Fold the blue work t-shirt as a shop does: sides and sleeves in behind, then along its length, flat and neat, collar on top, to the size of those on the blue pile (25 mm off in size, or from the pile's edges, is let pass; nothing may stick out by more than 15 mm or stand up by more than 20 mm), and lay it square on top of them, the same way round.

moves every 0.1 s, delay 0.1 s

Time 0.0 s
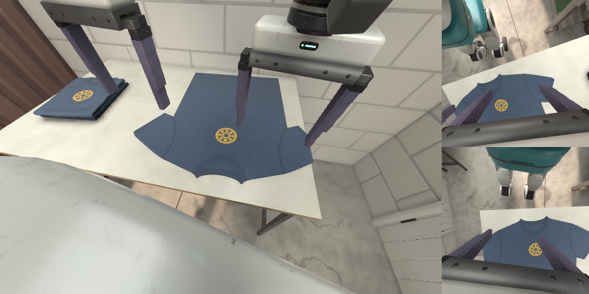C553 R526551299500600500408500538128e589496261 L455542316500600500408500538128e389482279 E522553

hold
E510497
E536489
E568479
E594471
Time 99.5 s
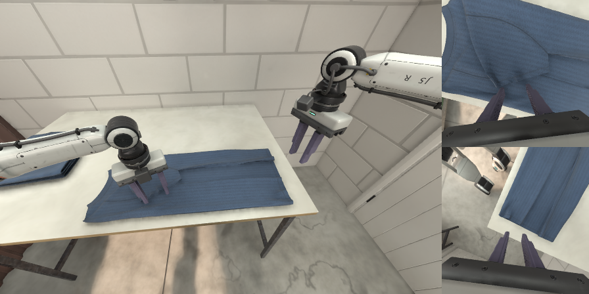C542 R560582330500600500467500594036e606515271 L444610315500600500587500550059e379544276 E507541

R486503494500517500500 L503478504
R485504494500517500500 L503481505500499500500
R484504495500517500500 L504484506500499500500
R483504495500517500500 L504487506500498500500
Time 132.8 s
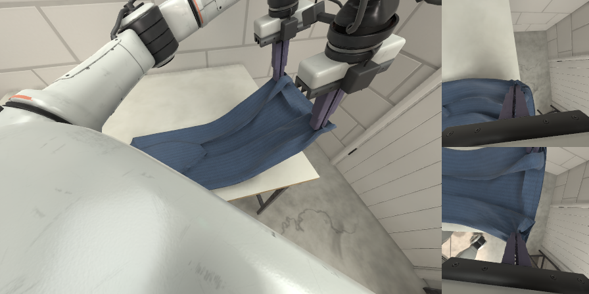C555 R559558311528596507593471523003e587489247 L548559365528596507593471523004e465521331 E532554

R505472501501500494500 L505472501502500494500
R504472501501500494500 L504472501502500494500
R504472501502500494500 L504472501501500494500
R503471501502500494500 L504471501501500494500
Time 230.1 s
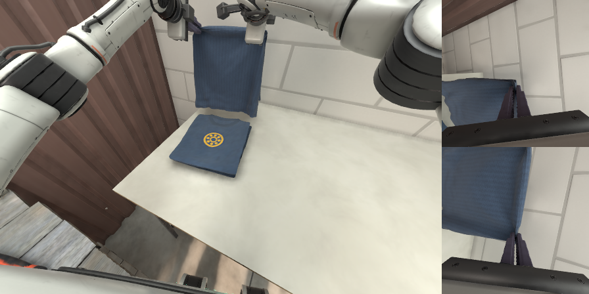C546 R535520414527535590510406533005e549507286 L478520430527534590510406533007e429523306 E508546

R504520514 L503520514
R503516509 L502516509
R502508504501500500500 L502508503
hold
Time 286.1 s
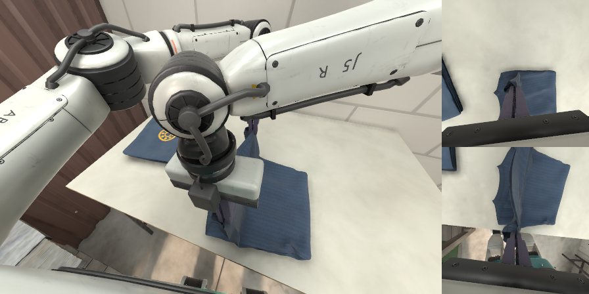C546 R506575273517598493593482468004e569494280 L531576344518598493593481468004e460515302 E508546

R532479489497500489500 L532479489497500490500
R533481489496500488500 L533481489496500489500
R534482488495500487500 L534483489496500488500
R536484487495500487500 L536484488496500487500
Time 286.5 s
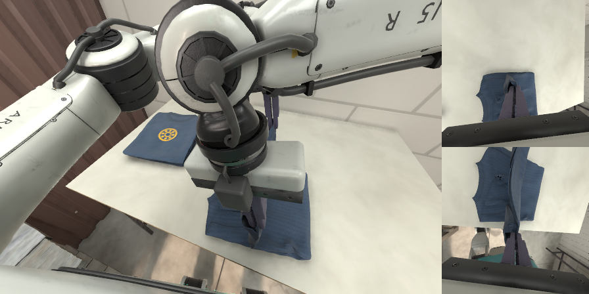C546 R520566268533594488589465469004e572490276 L545567339533594488589465469004e466515301 E508546

R535486488495500487500e506488489 L535485488496500487500e508501497
R529489490496500489500e502483486 L529489490496500489500
R520492492497500492500e500483487 L521493493497500492500
R510496496e499489492 L511497496
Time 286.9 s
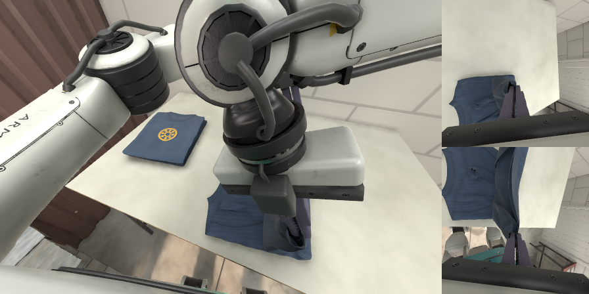C546 R534560263548586483581449472004e574483271 L559561334548586482581449472004e469516299 E508546

hold
R501500500
hold
hold
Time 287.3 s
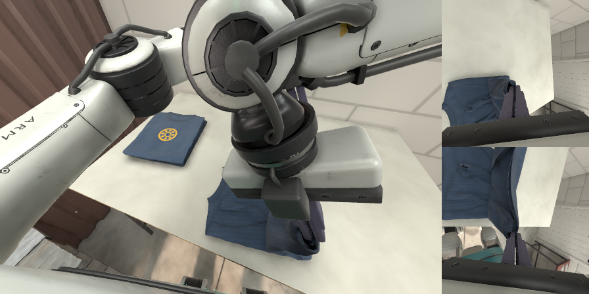C546 R535560262549585482580447472004e574482270 L561561333550585482580447472004e469516299 E508546

hold
hold
hold
hold
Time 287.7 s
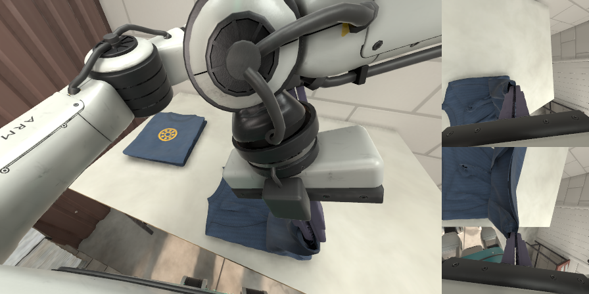C546 R535560262549585482580447472004e574483270 L560561333550585482580447472004e469516299 E508546

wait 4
R499500500 L499500501 B500500499
R499500501 L499500501500499500500 B500500498
R499500501 L498500501 B500500496
R499500501 L497500501 B500500493
R498500501500499499500 L496500502500499499500 B500500491
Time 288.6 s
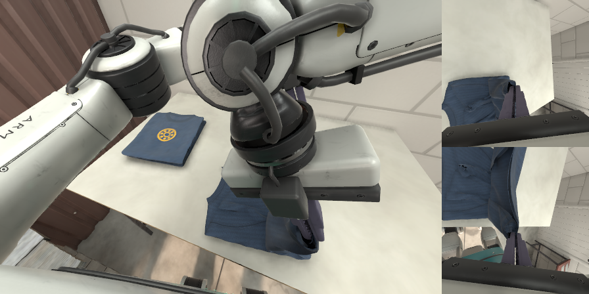C546 R535560263549585482580447472004e574483270 L560561334550585482581447473004e468516300 E508546

R498500501500498499500 L495500503 B500500489
R497500502500498500500 L493500504500498500500 B500500488
R496500503500498501500 L492500504 B500500486
R496500503500498500500 L490500505500498500500 B500500485
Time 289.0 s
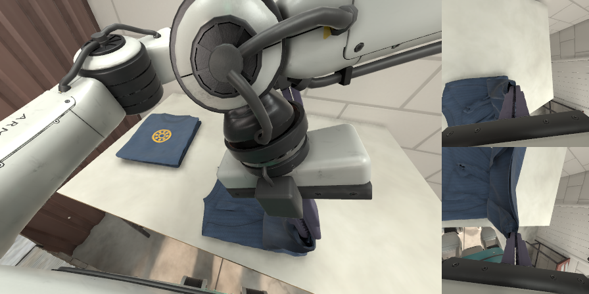C546 R534560264550585483581447475004e572483271 L557561335550585484581447475004e464516301 E508546

R495500503500497500500 L488500505500497500500 B500500483
R494500504500497500500 L486500506500497500500 B500500482
R493500504500497500500 L485499506500497500500 B500500481
R493500504500497500500 L484500507500496500500 B500500479
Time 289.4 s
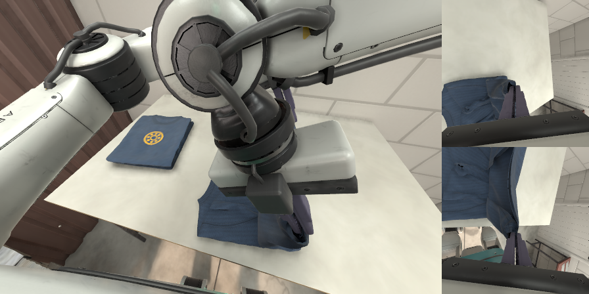C546 R531560265551585486582447478004e569483272 L551561338551585486582447478004e456516304 E508546

R493500504500496500500 L483500507500496500500 B500500478
R492500504500496500500 L482500507500496500500 B500500478
R491500505500496500500 L481500507500496500500e479496502 B500500477
R491500505500495500500 L480500507499496500500 B500500476
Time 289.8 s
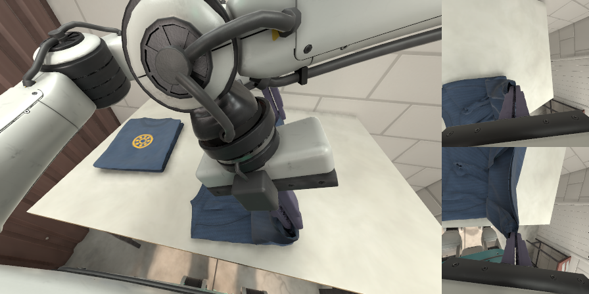C546 R528560267552585489583447483004e565484273 L543561341552585490583447484004e448515305 E508546

R491500505500495500500 L479500507499496500500 B500500476
R491500505500496500500 L478500506500496500500 B500500477
R490500504500496500500 L478500506500495500500 B500500477
R490500504500495500500 L478500506500495500500 B500500476
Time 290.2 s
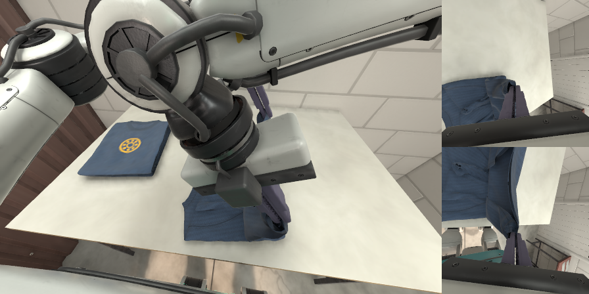C546 R523560269552585492584447489004e561484274 L534560344553585493584447490004e438515305 E508546

R491500504501495500500 L479500505500496500500 B500500477
R491500504501495500500 L479500505500496500500e480497498 B500500478
R490500504500496500500 L478500505500496500500e478496496 B500500478
R490500503500496500500 L478500504500495500500 B500500479
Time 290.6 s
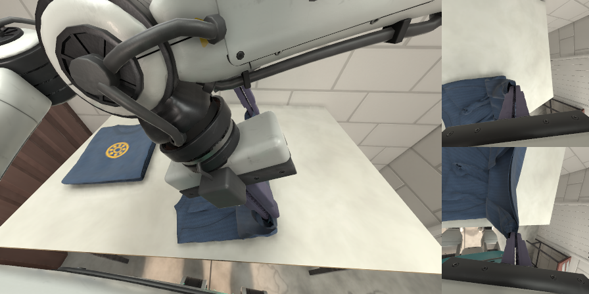C546 R519560271553585496585447495004e557485274 L524561346553585496585447495004e428514305 E508546

R491500503500496500500 L480500504500495500500 B500500480
R491500503500496500500 L480500503500496500500 B500500481
R491500503500496500500 L481500503499497500500 B500500482
R492500502500496500500 L482500502499497500500 B500500484
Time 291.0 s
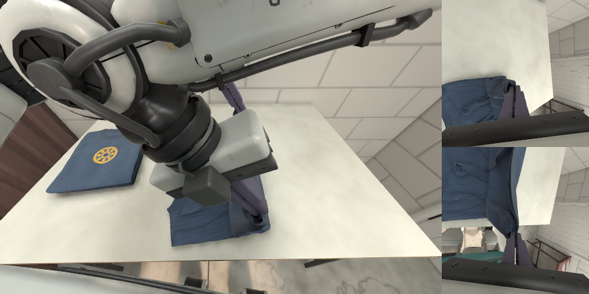C546 R515560272553585500585447500004e553485274 L515561348553585500585447501004e420515303 E508546

R493500502500496500500 L483500502500496501500 B500500486
R493500502500497500500 L484499501500497501500 B500500487
R493500502500497500500 L486499501500497500500e487497495 B500500489
R494500501500497500500 L488500501e488497495 B500500491
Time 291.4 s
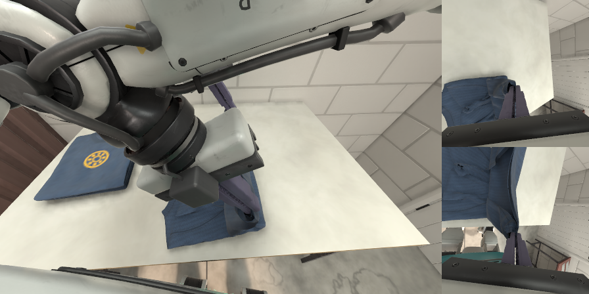C546 R512560273553585502585447505004e549486274 L508560348553585502585447505004e414514301 E508546

R495500501500498500500 L489500501500498500500 B500500493
R496500501500498500500 L491500500500498500500 B500500495
R497500501 L493500501 B500500497
R497500500500499500500 L495500501500499500500
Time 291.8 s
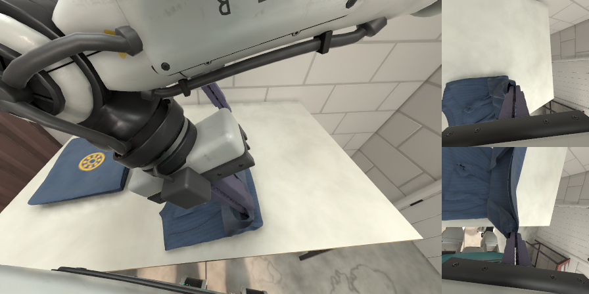C546 R510560274553585504585447507004e548486274 L504561349553585504585447507004e410514300 E508546

R498500500 L496500500
L497500500
R499500500 L498500500
hold
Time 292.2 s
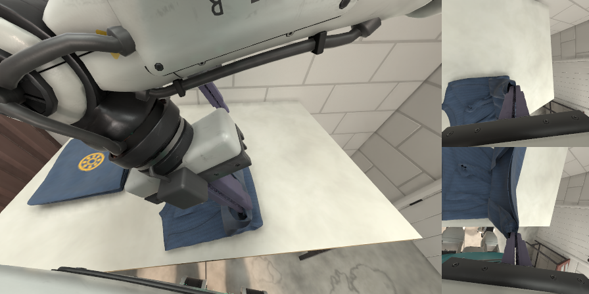C546 R510560274553585504585447508004e547486274 L503561349553585504585447508004e409515299 E508546

hold
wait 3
R508498501e506492495 L507498501
R517496502500500499500e512484489 L516495501500500499500
R527495502e519478484 L526493502
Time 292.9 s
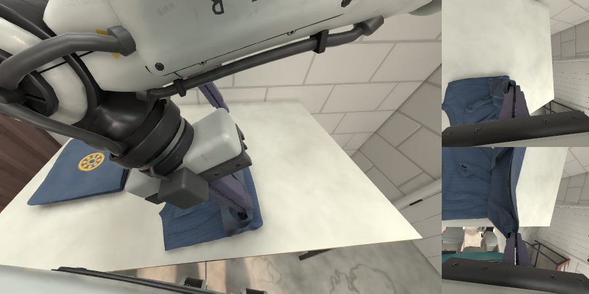C546 R511560274553585504584447508004e548485274 L504561349553585504585447508004e410514300 E508546

R533495503501499499500e525480484 L533494503501499499500
R535495503e526481482 L535495503501499498500
R535497503500500498500e526486485 L535497503
R535498503500500498500e527493490 L534497503500500498500
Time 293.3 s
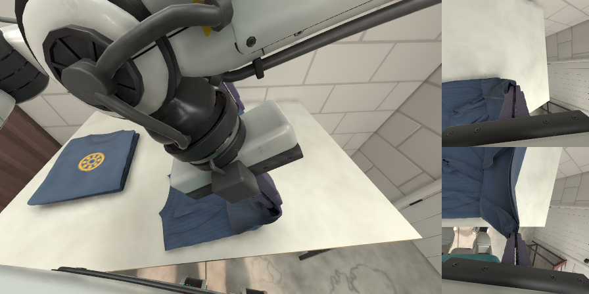C546 R526558275554584505584446508004e561475265 L519558350554584505583445508004e424513303 E508546

R535500504500500498500 L535499503
R535501504 L534502503501500499500
R534503503500500499500 L534504503501499499500
R534506503500500498500 L534506504501499498500
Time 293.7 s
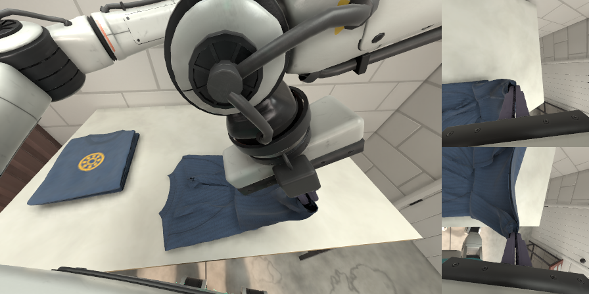C546 R541558277556583505583444508004e575475262 L534558351556583505583444508004e437514305 E508546

R534509503 L534509504e531504500
R534511503 L533511504e533505498
R533513503501500499500 L533513503500500499500e534509497
R533516503501500498500 L534516503500500498500e534512496
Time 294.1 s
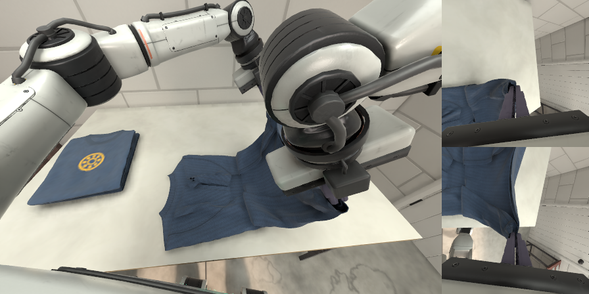C546 R555561278557582505582443508004e584477261 L547561353557582506582443508004e449515305 E508546

R532517504 L532517503
R526514503 L526515503
R518510501 L519511502
R508505501500499499500 L509505501501500499500
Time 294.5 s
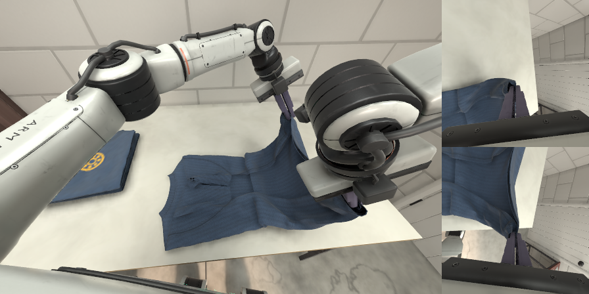C546 R568569279558581505581442507004e595482259 L560569354558581505581442508004e464521302 E508546

L502501501
hold
R500500500
hold
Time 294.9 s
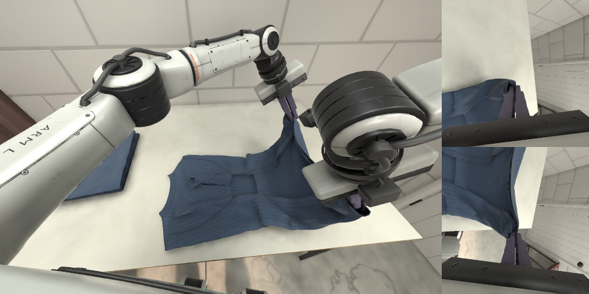C546 R570570279558581506580441508004e596483259 L563570354559581506580441508004e466522302 E508546

hold
R499500501 L498500501 B500500499
B500500497
L499500501500499500500 B500500496
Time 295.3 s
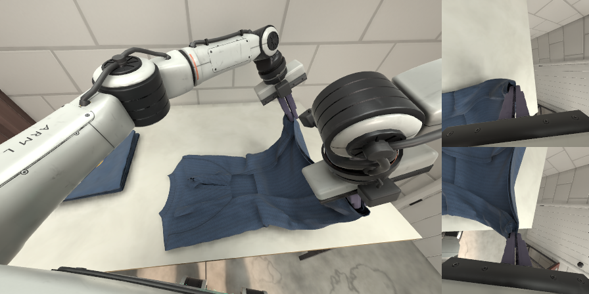C546 R570570280558581506580441508004e596483259 L562570354559581506580441508004e466522302 E508546

R499499501 L498500501 B500500495
R498499502500499500500 L496500502500499500500 B500500494
R497500503 L495500502 B500500492
R497500503500499500500 L493500503500499500500 B500500491
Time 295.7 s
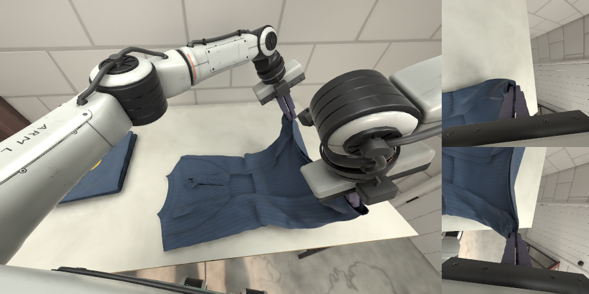C546 R569570280558581506580441509004e596483259 L561570355558581506580441509004e465522303 E508546

R496500504500498500500 L492500504500498500500 B500500490
R495500504500498500500 L491500504500498500500 B500500489
R495500505500498500500 L490499504500498500500 B500500488
R495500505500498500500 L489499504500498500500 B500500486
